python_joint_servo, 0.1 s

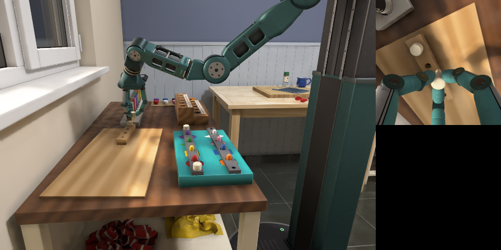R joints 8 41 69 -30 -83 -132, 623 -136 899, 1 0 -100, -51 86 -1, 13, tips 0 -14 151, 12 7 151, -15 9 151. Torso joints 668. Base. Camera 517 827 1154, -10 -95 -31, -99 11 1
arm.servo_j([0.147, 0.724, 1.205, -0.529, -1.453, -2.312])
arm.gripper.move(0.013)
arm.move_thumb(0.000, -0.014, 0.151)
arm.move_index(0.012, 0.007, 0.151)
arm.move_middle(-0.015, 0.009, 0.151)
torso.move(0.668)
base.move(0.000, 0.000, 0.000)

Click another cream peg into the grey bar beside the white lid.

arm.servo_j([0.140, 0.584, 1.508, -0.527, -1.602, -2.392])
arm.gripper.move(0.042)
arm.move_thumb(0.000, 0.022, 0.123)
arm.move_index(-0.030, -0.017, 0.107)
arm.move_middle(0.028, -0.016, 0.107)
